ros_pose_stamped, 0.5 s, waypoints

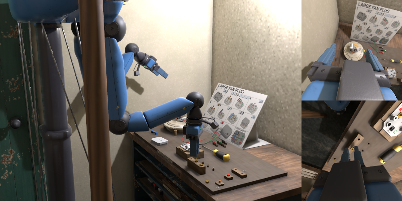R 399 -291 96, 0 0 -100, 71 71 0, 18. L 513 250 348, 77 0 -64, 0 -100 0, 94. Base. Camera -318 -1448 638, 40 89 -23, 91 -41 -2
right_pose: {position: {x: 0.3993, y: -0.2913, z: 0.0963}, orientation: {x: 0.383, y: 0.924, z: -0.002, w: 0.000}}
right_gripper: {position: 0.0177}
left_pose: {position: {x: 0.5134, y: 0.2499, z: 0.3482}, orientation: {x: -0.906, y: 0.002, z: -0.423, w: 0.001}}
left_gripper: {position: 0.0940}
base: {forward: 0.0000, left: 0.0000, turn_left: 0.000}

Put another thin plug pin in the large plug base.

right_pose: {position: {x: 0.3987, y: -0.2913, z: 0.0763}, orientation: {x: 0.384, y: 0.923, z: -0.002, w: 0.001}}
left_pose: {position: {x: 0.5133, y: 0.2498, z: 0.3482}, orientation: {x: -0.906, y: 0.002, z: -0.423, w: 0.001}}
base: {forward: 0.0002, left: 0.0000, turn_left: 0.000}
